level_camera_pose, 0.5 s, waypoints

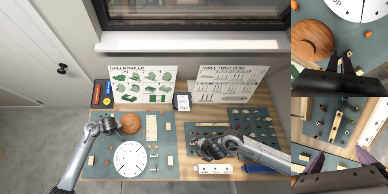R 299 823 3, 0 100 0, 51 0 -86, 94. L -187 876 117, -4 100 3, -83 -2 -56, 16. Base. Head 0 69. Camera 1813, 0 93 36, 100 0 0
R575706251500600500551500414094 L453719279496600503417498444016 B500500500 E500500

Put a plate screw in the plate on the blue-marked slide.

L434724305493600505442500418016
